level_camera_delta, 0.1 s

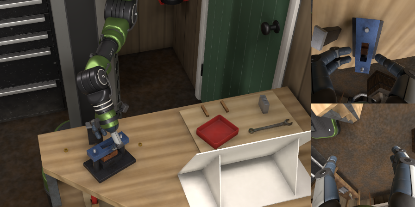R -561 1101 1056, 0 100 0, -8 0 -100, 126, tips 0 -75 146, 12 74 147, -12 74 147. L -154 1181 1107, -5 100 5, 63 7 -78, 50, tips 0 34 131, 12 -33 132, -12 -33 133. Base. Camera 1285, 0 67 74, 100 0 0

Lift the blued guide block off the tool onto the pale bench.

R500500500 L501518500500500500491t500496498i500504498m500504498 B500500500
